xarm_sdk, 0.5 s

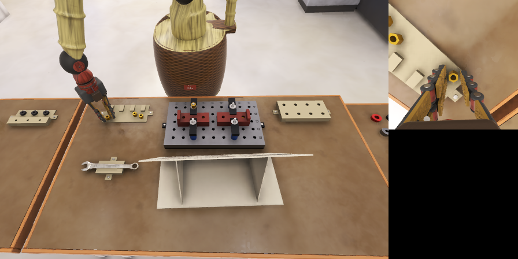R 388 -361 30, 0 0 -100, 72 -69 0, 25. Base. Camera 958 61 709, -59 -4 -81, -2 100 -4
arm.set_servo_cartesian([388.0, -360.9, 30.3, -179.8, 0.0, 46.3])
arm.set_gripper_position(164)
base.move(0.0, 0.0, 0.0)

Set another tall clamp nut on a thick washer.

arm.set_servo_cartesian([388.1, -361.4, 30.4, -179.8, 0.5, 46.3])
arm.set_gripper_position(74)
